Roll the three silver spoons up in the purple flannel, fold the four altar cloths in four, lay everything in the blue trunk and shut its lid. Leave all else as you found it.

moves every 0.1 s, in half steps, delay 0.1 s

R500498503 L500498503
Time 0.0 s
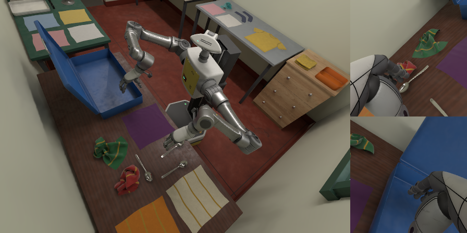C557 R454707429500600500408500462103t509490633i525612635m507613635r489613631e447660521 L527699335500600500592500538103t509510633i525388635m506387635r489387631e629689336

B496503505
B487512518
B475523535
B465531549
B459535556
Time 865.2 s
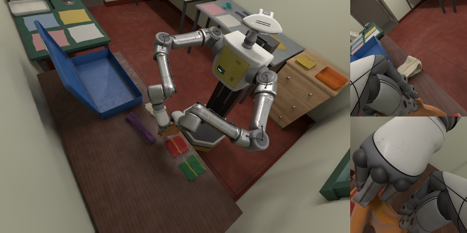C557 R510704357500600499542499409000t517539635i527552635m506551635r489547560e500641467 L529704366500600501542501409000t517461635i526446636m507446635r489454560e622667330

R486498537500494500500t502516495 L484498543500492500500t502483495
R483500548500492500500t502516495 L481498554500492500500t502483494
R483500548500492500500t502516495 L481498554499492502500t502483494
R484500543500492500500t502516495 L483500550499492502500t502483494
R485500539500492500500t502516495 L483500548502492501500t502483495
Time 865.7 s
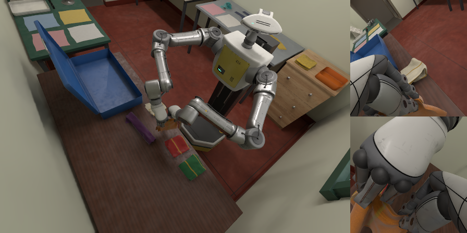C557 R505704367500600499548499412000t517539635i526552635m506551635r489547560e496643475 L524704377499600501548501412000t517461635i526446636m507446635r489454560e617668332

R486500540500492500500t502516495e490502523 L483500545502492501500t502483495
R486502540501492498500t502516495 L484502543500494500500t502483495
R486500537501492498500t502516495 L486500540500494500500t502483494
R487502533503494500500t502516495 L485500539500494500500t502483494
R488500531502494501500t502516495 L487500536500494503500t502483494
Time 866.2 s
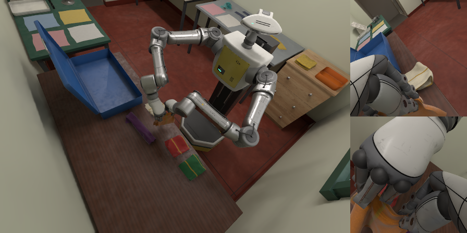C557 R501705376500600500553500415000t517539635i527552635m506551635r489547560e493643483 L520705388500600501553501415000t517461635i526446636m507446635r489454560e612670335

R489502530500494500500t502516495 L488502534500496503500t502483494
R491502528500496500500t502516495 L488502531500496500500t502483495
R490504525500496500500t502516495 L488504529500496500500t502483495
R489506524502496501500t502516495 L489506527500496500500t502483495
R491510524502496501500t502516495 L492508527500496500500t502483494
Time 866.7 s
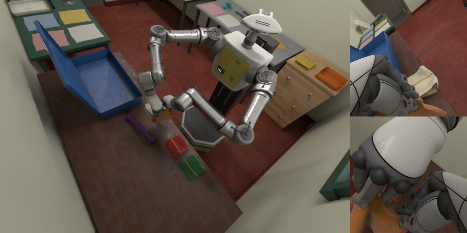C557 R498706383500600500556500417000t517539635i527552635m506551635r489547560e491644489 L516706396499600501557502418000t517461635i526446636m507445636r489454560e607671338

R493510522502496501500t502516495 L491510524499496502500t502483494
R493512522500496500500t502516495 L491514524t502483494
R492514519500496500500t502516495 L493516522500498500500t502483494e486506512
R491516518t502516495 L492516519500496500500t502483495
R493516515502498501500t502516495 L494516518t502483495
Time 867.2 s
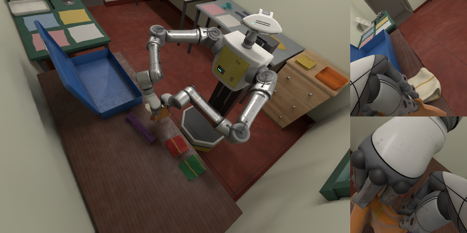C557 R495710388499600500559501419000t517539635i527552635m506551635r489547560e490646493 L513710401499600501559501419000t517461635i526446636m507446635r489454560e604673341

R494516513t502516495 L496516515t502483495
R498508509t502516495 L498508509t502483494
Rt502516495 L502502504t502483494
Rt502516495 Lt502483494
R503498500t502516495 Lt502483494
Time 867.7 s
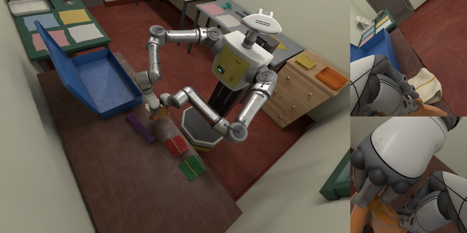C557 R495712390499600501559501419000t517539635i527552635m506551635r489547560e490648494 L512712403499600501559501419000t517461635i526446636m507446635r489454560e603674342

Rt502516495 Lt502483495
Rt502516495 Lt502483495
Rt502516495 Lt502483495
Rt502516495 Lt502483494
Rt502516495 Lt502483494
Rt502516495 Lt502483494
Rt502516495 Lt502483494
Rt502516495 Lt502483495
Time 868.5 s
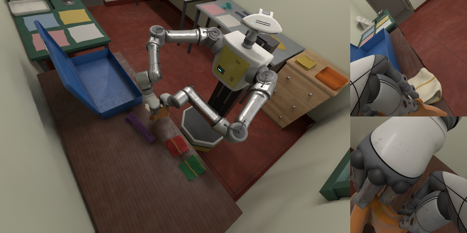C557 R495712390499600501559501419000t517539635i527552635m506551635r489547560e490648494 L512712403499600501559501419000t517461635i526446636m507446635r489454560e603674342

Rt502516495 Lt502483495
Rt502516495 Lt502483495
Rt502516495 Lt502483494
Rt502516495 Lt502483494
Rt502516495 Lt502483494
R503498500t502516495 L503498500500498500500t502483495
R505498497t502516495 L504498495502494501500t502483495
R509500492502498501500t502516495 L507500491502488501500t502483495
R512500491t502516495e503496480 L510500487500486500500t502483494
R513500490t502516495 L510500487500486500500t502483494
R512500491t502516495 L509500489500488500500t502483494
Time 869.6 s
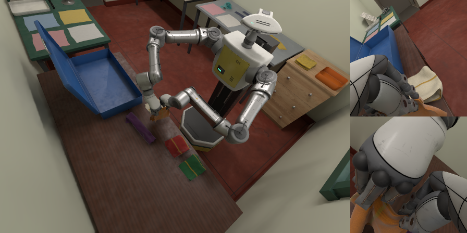C557 R496712388498600502560502420000t517539635i527552635m506551635r489547560e491647491 L513712401499600501566502425000t517461635i526446636m507446635r489454560e606675340

R511502493t502516495 L507500491500488500500t502483494
Rt502516495 L505500494t502483495
Rt502516495 Lt502483495m499507497
Rt502516495 Lt502483495
Rt502516495 Lt502483494
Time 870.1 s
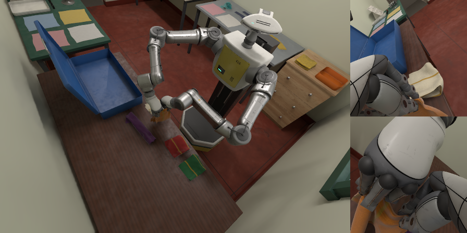C557 R497713387498600502560502420000t517539635i526552635m506551635r489547560e491647490 L514713399499600502570502429000t517461636i526446636m507446636r489454560e608676340

Rt502516495 Lt502483494
Rt502516495 Lt502483494
Rt502516495 L503498500t502483494
Rt502516495 Lt502483494
Rt502516495 Lt502483494
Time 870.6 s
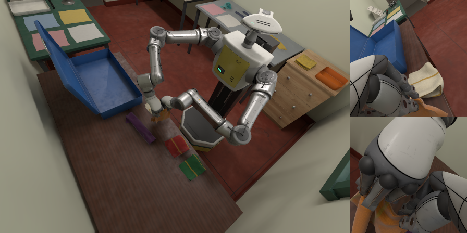C557 R497713387499600502560502420000t517539635i526552635m506551635r489547560e491647490 L514713399499600501570502429000t517461635i526446636m506446636r489454560e608676339

Rt502516495 Lt502482494
Rt502516495 Lt502482494
Rt502516495 Lt502482494
Rt502516495 Lt502482494
Rt502516495 Lt502482494
Rt502516495 Lt502482494
Rt502516495 Lt502482494
Rt502516495 Lt502482494
Rt502516495 Lt502482494
Rt502516495 Lt502482494
Rt502516495 Lt502482494
Rt502516495 Lt502482494
Rt502516495 Lt502482494
Rt502516495 Lt502482494
Rt502516495 Lt502482494
Rt502516495 L504500501500502500500t502482494
R503496500t502516495 L503500502500510500500t502482494
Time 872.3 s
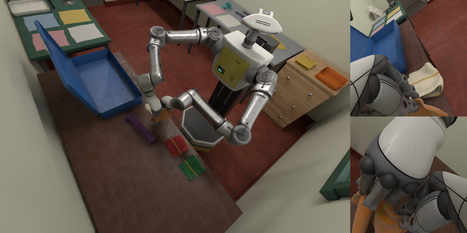C557 R497713387499600502560502420000t517539635i526552635m506551635r489547560e491647490 L514713399499600501570502429000t517461635i526446636m506446636r489454560e608676339

R501496498501500498500t502516495 L503500502500516500500t502482494
R500496500t502516495 L503498502500518500500t502482494
Rt502516495 L503500502500516500500t502482494
R500496500t502516495 L503500502500516500500t502482494
Rt502516495 L503498502500518500500t502482494
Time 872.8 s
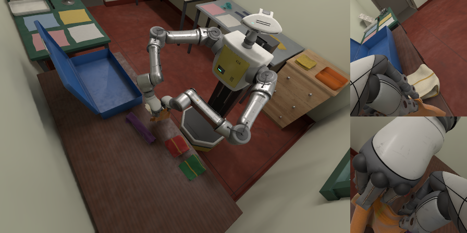C557 R497713387499600502560502420000t517539635i527552635m506551635r489547560e491647490 L514713399499600502560502420000t517461635i526446636m506446636r489454560e606675340

Rt502516495 L503498502500518500500t502482494
R500498500t502516495 L505500504500518500500t502482494
R500496500t502516495 L505500504500516500500t502482494
R500496500t502516495 L503498502500512500500t502482494
Rt502516495 L503498502500506500500t502482494
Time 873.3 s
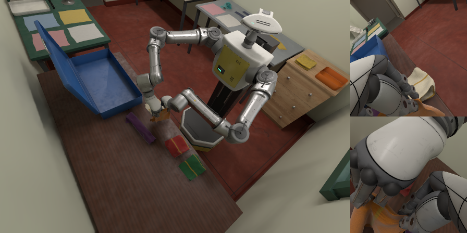C557 R497712386499600502560502420000t517539635i527552635m506551635r489547560e491647490 L515713400499600502547502412000t517461635i526446636m506446636r489454560e604674341

Rt502516495 L504500501500502500500t502482494
Rt502516495 L504500501t502482494
Rt502516495 Lt502482494
Rt502516495 Lt502482494
Rt502516495 Lt502482494
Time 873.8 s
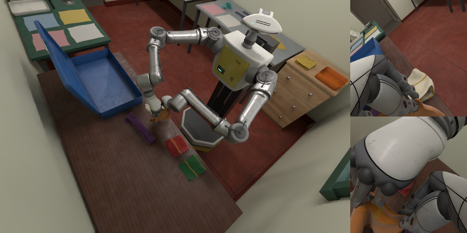C557 R497712386499600502560502420000t517539635i527552635m506551635r489547560e491647489 L515713400499600502545502411000t517461635i526446636m506446636r489454560e604674341

Rt502516495 Lt502482494
Rt502516495 Lt502482494
Rt502516495 Lt502482494
Rt502516495 Lt502482494
Rt502516495 Lt502482494
Rt502516495 Lt502482494
Rt502516495 Lt502482494
Rt502516495 Lt502482494
Rt502516495 Lt502482494
R502502501t502516495 L503502502500498500500t502482494
R502514501t502516495 L504512501500496500500t502482494
R502526501500500503500t502516495 L503520500502494501500t502482494
R500528500503502505500t502516495 L503524500503492502500t502482494
R504526498505500507500t502516495 L505524497506492502500t502482494
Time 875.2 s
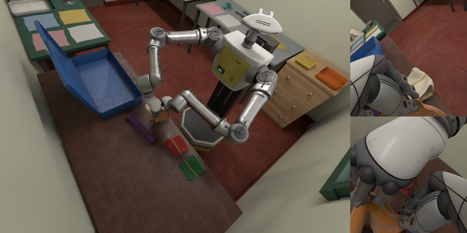C557 R497716387498600503560503420000t517539635i527552635m506551635r489547560e491649489 L514716400498600503547503412000t517461635i526446636m506446636r489454560e605677341

R508524493508500506500t502516495 L509524492508494503500t502482494
R511524489509500507500t502516495 L513522487509496507500t502482494
R515520481511500509500t502516495 L516524482511496509500t502482494
R517520478511500509500t502516495 L519524479512496507500t502482494
R516520480511500509500t502516495e517496452 L519522479512496507500t502482494
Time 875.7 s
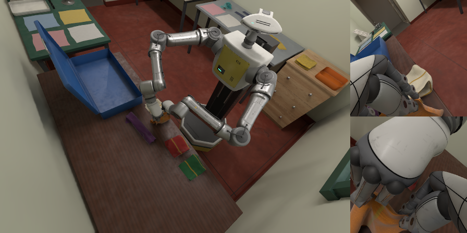C557 R499723384492599511559513420000t517539635i527552635m506551635r489547560e494650481 L516723397493599511551512415000t517461635i526446636m506446636r489454560e613684340

R516520482510500510500t502516495 L518522481512496507500t502482494
R516520482510500510500t502516495 L516522482512496507500t502482494
R515520484509500507500t502516495 L516522482512496507500t502482494
R516518482509498507500t502516495 L518522484512496507500t502482494
R515520481509498507500t502516495 L516520482509496507500t502482494
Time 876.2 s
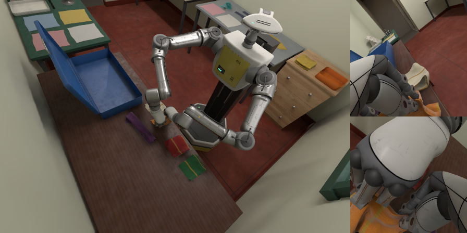C557 R502728379485597520557525422000t517539635i527552635m506551635r489547560e498649470 L520728392487597521552525419000t517461635i526446636m506446636r489454560e623691339

R515520481511500509500t502516495 L518520481509496507500t502482494
R515518484511500509500t502516495 L518520481509496507500t502482494
R516518482508500509500t502516495 L518520484511496506500t502482494e528520499
R516518482507500508500t502516495 L518520484511498506500t502482494
R515518481508500506500t502516495 L516520482508498506500t502482494
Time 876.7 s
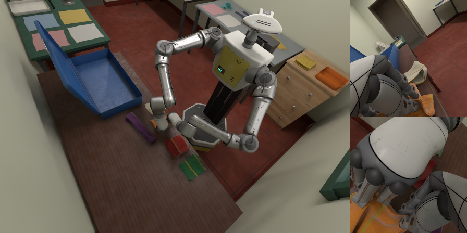C557 R506734374479593529555536425000t517539635i527552635m506551635r489547560e504652460 L524734387480593530553536423000t517461635i526446636m506446636r489454560e632697338

R514516483508500506500t502516495 L515518481508498506500t502482494
R516516482508500506500t502516495 L518518481509496505500t502482494
R516516482508500506500t502516495 L519518482509496505500t502482494
R516516482507498508500t502516495 L518518484506498505500t502482494
R515516481507498508500t502516495 L516516482506498505500t502482494
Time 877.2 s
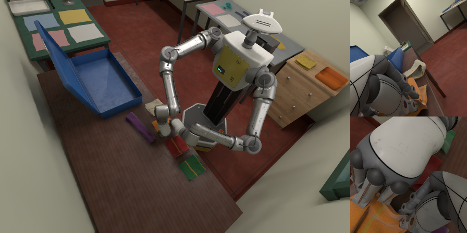C557 R510739369474590536553545428000t517539635i527552635m506551635r489547560e511655450 L528739382474590536553545428000t517461635i526446636m506446636r489454560e639702339

R515516481506500505500t502516495 L516516482506498505500t502482494
R514512486505500504500t502516495 L515514484506498505500t502482494
R508506493t502516495 Lt502482494
Rt502516495 L504502501t502482494
Rt502516495 Lt502482494
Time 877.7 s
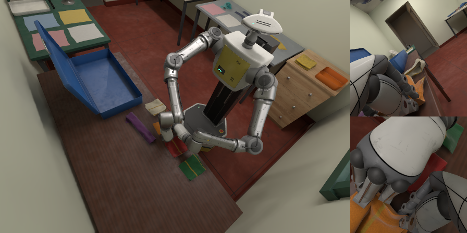C557 R513742365470587540552550430000t517539635i527552635m506551635r489547560e517657444 L530742378470587540552550431000t517461635i526446636m506446636r489454560e643705341

Rt502516495 Lt502482494
Rt502516495 Lt502482494
R500498503500500500500t502515495i497494497m500495497r500500501 Lt502483495r500500501
Rt501511497i498498499m501500499r500499504 Lt501488497i499504499m500502498r500501504
R502498501t501506499i499503500m501504500r500497507 Lt501493498i499499499m500498499r500503507
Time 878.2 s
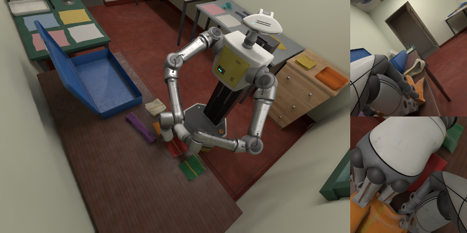C557 R513742365470587540551550430000t517539635i526552635m506551635r489546561e517657444 L530742378470587540552550431000t517461635i526446636m506446636r489454561e643705341

Rt500501499i500510501m501510500r500498506 L503498502t500500499i500492500m500493499r500502506
R503498502t501504499i500508501m500506500r500499506 Lt501496499i499497500m500497500r500501506
R503498502t500500499i500511500m500507500r500499505 L502496501498500499500t500500499i500495499m500495500r500500505
R503496502498500499500i500503499m500502500e506496492 L500496500497500498500m500498500
R503496502497500498500t499495500i500503499m500504500r500500502e502498497 L500496500495500496500t499506500i500494500m500495500
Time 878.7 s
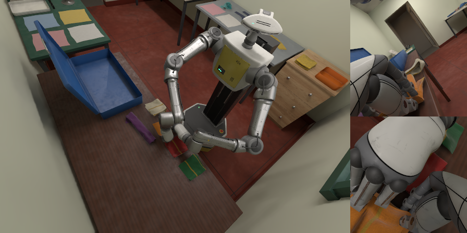C557 R513742365471587540552550430004t517541634i526563636m507561635r489543570e518657443 L531742378471587540552549430003t517459634i525440635m507439635r489456570e643704340

R502494501492500497500t499497500i500500499 L502496501494500495500t500503500i500498500m500499500
R502496501491500493500t499494500i500504500m500505500 L502494501492500494500t499505500i500496500m500496500
R502494501491500493500t499497500i500502500m500503500 L503496500489500494500t500502500i500498500m500498500
R503494502489500491500t499495500i500505500m500505500 L503494500488500493500t499505500i500495500m500494500
R504494501488500493500t500497500i500502500m500503500 L503494500489500491500t500502500i500498500m500498500
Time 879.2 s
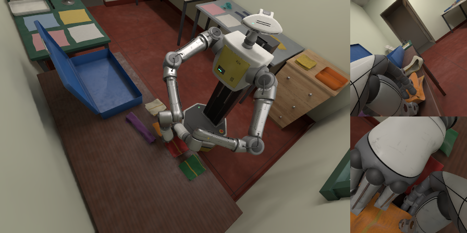C557 R514741364475591534554543427015t516535634i526566635m507566635r489543572e514657447 L531742377475591533554542427014t516465634i526434635m507434635r489456571e642701338

R502494501488500493500t499496500i500504500m500504500 L503494500489500491500t499505500i500496500m500496500
R504494498487500490500 L503494500487500490500t500502500i500498500m500498500
R507494495486500489500t500497500i500503500m500503500 L504492498486500492500t499503500i500497500m500497500e484472488
R508494493486500489500t500497500i500503500m500503500 L505492497485500490500m500498500
R511490493486500489500 L507488495486502489500t500503500i500498500m500498500
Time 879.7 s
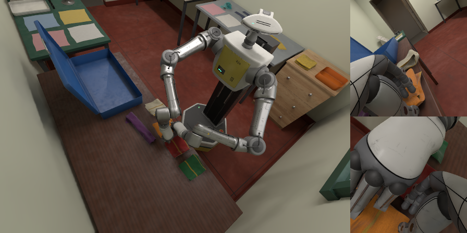C557 R515741362482596523557529423025t515530634i526571635m507571635r489544572e510659452 L532741376483596523557529423024t515469634i526429635m507429635r489456571e640694335

R511488493486500489500t500498500i500502500 L508488493486500489500i500498500m500498500
R507488495487500490500 L507488491487500490500t500502500i500498500m500498500
R504486498489500491500 L510484490489500491500
R500480500488500493500 L512480491491500493500
R496472502489502494500t500499500m500501500 L512474491489500494500t500501500i500499500m500499500
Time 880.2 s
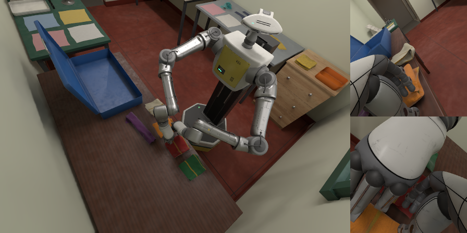C557 R517738359491599512559515421029t515528634i526574635m507573635r489544572e507660457 L535738372492599512559515421029t515472634i526427635m507426635r489456571e638688332

R493466502492504494500 L513466490489498494500
R490460500492506494500i500501500e491484508 L515458491492498494500
R487452497492506494500 L517452488494498495500
R487446497494508495500 L517446488494498495500
R485442496495508496500 L518442486495496496500
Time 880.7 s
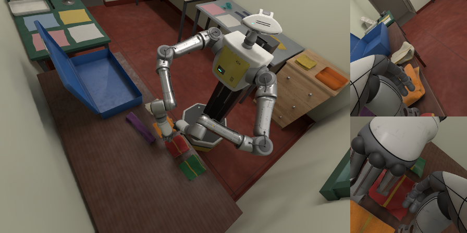C557 R514728358496600505556506417030t515527634i526574635m507574635r489544572e503656461 L539728368496600504561506421030t515473634i526426635m507426635r489456571e640680329

R487448497497508498500 L517448491497496495500
R493468499 L511468496
hold
R500500503
hold
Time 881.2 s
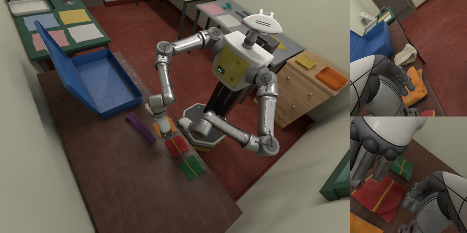C557 R512720357498600504552504415031t515527634i526574635m507574635r489544572e503653462 L542720366499600502562503422030t515473634i526426635m507426635r489456571e641676327

hold
hold
R501498506 L499498504
R501498506
L499498504
hold
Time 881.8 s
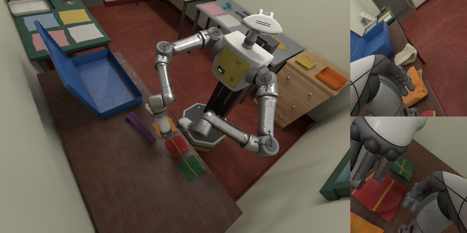C557 R512720357498600504552504415031t515527634i526574635m507574635r489544572e502653462 L541720367499600502562503422030t515473634i526426635m507426635r489456571e641676327

hold
R489498530496502499500 L503496500500492503500
R478500557492502497500 L505492494500484503500
R469502572489504494500e462506577 L506490492500482503500
R469502572489504494500 L505492494502482501500
R470502571491504495500 L506494492502482501500
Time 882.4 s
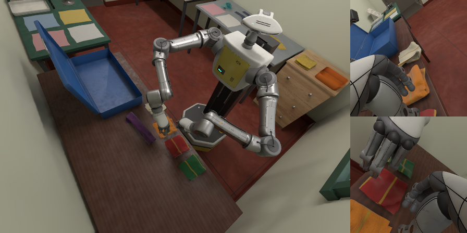C557 R508721368500600498550498414031t515527634i526575635m507574635r489544572e495653478 L542719365497600503570504429030t515473634i526426635m507426635r489456571e645676326

R471504569494502495500 L506492492500480503500
R472502567492502494500 L507492491500480503500
R472502567492502494500 L508492493502482501500
R471504569492504494500e488510567 L508492493502482501500
R470502568491504495500 L506492492500480503500
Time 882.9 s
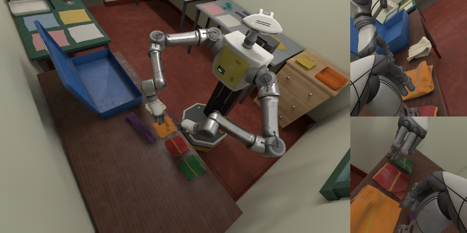C557 R500722385505599490548489413031t515527634i526575635m507574635r489544572e490656498 L543717362495600503581506442030t515473634i526426635m507426635r489456571e651676326

R471502569491504495500 L506492492500480503500
R471504569492502494500 L506492492500482503500
R471504569494502495500 L506492492502482504500
R473504563494504495500 L506492492502482501500
R485500539 L505494497502488501500
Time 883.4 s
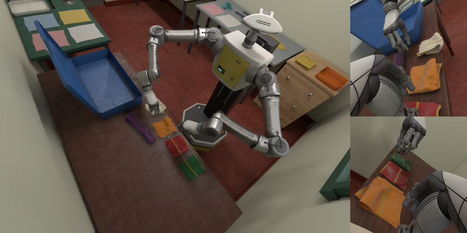C557 R492723402508598482545481413031t515527634i526575635m507574635r489544572e489659518 L545716360492600504590509457030t515473634i526426635m507426635r489456571e656677326

R495498516498500499500
hold
hold
hold
hold
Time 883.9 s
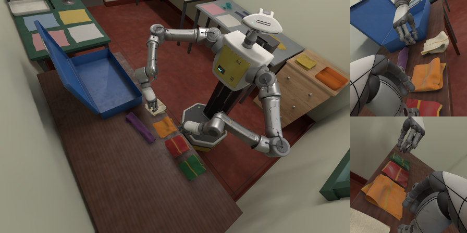C557 R491723405509598481544479413031t515527634i526575635m507574635r489544572e490659519 L545715359491600504591509460030t515473634i526426635m507426635r489456571e657677326

R503498500
Re499498492
hold
hold
hold
R513500503498516496500t500498500i500501500m500502500 L501498508503488502500t500502500i500498500m500498500
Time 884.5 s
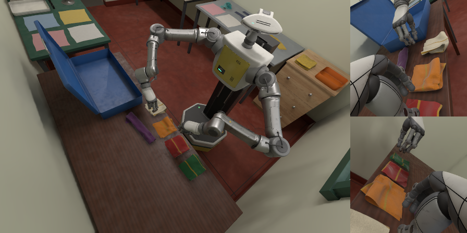C557 R491723405509598481544479413031t515527634i526575635m507574635r489544572e489658519 L545715359491600504591509460030t515473634i526426635m507426635r489456571e657677326

R523500503496532492500t500497500i500502500m500503500 L502498514508478506500
R526498505493538492500i500503500 L502500517510474510500t499503500i500497500m500497500
R528498504492536491500t500498500m500502500 L503500515508472509500m500499500
R532500502493534489500t500498500i500502500m500502500 L500502516509472507500t500503500i500498500m500498500
R533502503493534489500t500498500i500502500 L499502514509474507500
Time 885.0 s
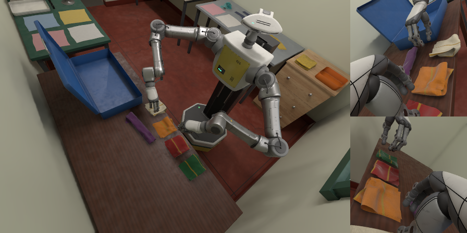C557 R496723405510596475517473405037t514524634i526577635m507577635r489544572e490657526 L545715363484598508597517480036t514476634i526423635m507423635r489456571e661686329

R532502502492534491500t500497500i500502500m500502500 L500504516508476509500t500503500i500498500m500497500
R528502504492534491500i500502500m500502500 L502504517508476509500m500498500
R526500503493534492500t500497500i500502500m500503500 L500504516508476509500t500503500i500497500m500497500e503546522
R524502501493532492500i500502500 L500506513507476508500t500501500i500498500m500499500
R522502502492532494500t500497500i500503500m500503500e532582508 L502508514508478506500t500503500i500497500m500498500
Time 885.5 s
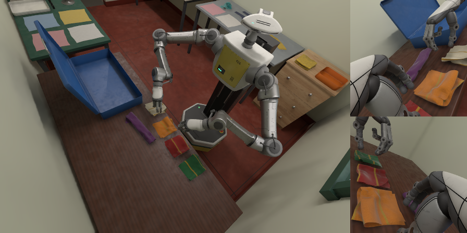C557 R504723405509594467487468406044t514521634i526581635m507581635r489544572e497682534 L544716366475596511597525504044t514479634i526419635m507419635r489456571e663698335

R522502502494530495500i500502500e532574502 L500506516508480506500t500502500
R522502502495530493500t500498500i500502500m500502500 L499506514505480507500t500503500i500497500m500497500
R522504502495528493500t500498500i500502500 L500506513505480507500t500501500i500499500m500498500
R521502499495526493500t500497500i500503500m500502500 L500506513507480508500t500503500i500498500m500497500
R521502499495524496500t500498500i500502500 L499508514505482507500t500502500m500499500
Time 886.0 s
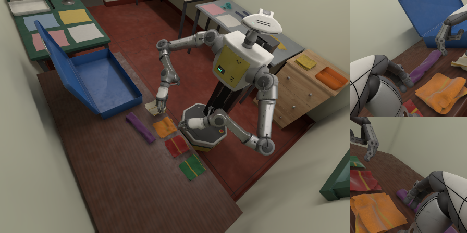C557 R509724405505592460461465415050t513518634i526584635m507584635r489544572e505700534 L543718370467594512593529524049t513482634i526416635m507416635r489456571e663710343

R520502500495524496500t500497500i500502500m500503500 L499508514505482507500t499503500i500497500m500497500
R520504500495524496500t500499500 L499508512505484507500t500501500i500499500m500499500
R520504500495522496500t500497500i500503500m500503500 L499510512505484507500t500503500i500497500m500497500
R520502498495520496500t500499500i500502500m500501500 L499510512503486505500t500501500i500499500m500499500
R520504498497518495500t499497500i500503500m500502500 L499510512503486505500t499503500i500497500m500497500
